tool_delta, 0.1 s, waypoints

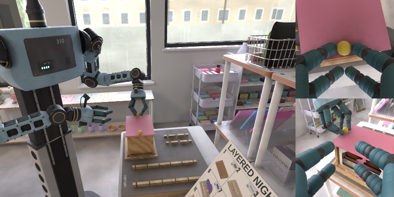R -203 413 792, 75 31 58, 61 -1 -79, 27, tips 18 -21 131, 19 21 131, -19 22 131, -19 -22 131. L -61 483 917, 1 84 -54, -100 5 7, 18, tips 19 16 130, 19 -18 131, -19 -9 128, -19 8 128. Base. Camera 637, -1 39 92, 100 2 0

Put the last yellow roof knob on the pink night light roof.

R500500500500499500499t500500500i500500500m500500500r500499500 L500500500498500500510t500507500i500494499m500491501r500510501 B500500500
